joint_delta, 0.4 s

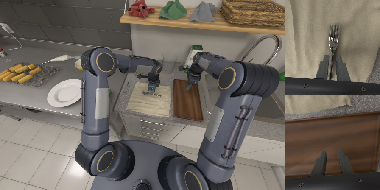R joints -19 44 -24 72 -4 66 92, 571 -200 84, 0 0 -100, 100 0 0, 25. L joints -15 48 11 83 -30 61 -49, 515 40 40, 0 0 -100, 100 1 0, 14. Torso joints 540. Base. Head 11 54. Camera 46 14 635, 58 12 -81, 20 -98 0

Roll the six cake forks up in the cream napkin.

L499494502494504512496500 B500500500
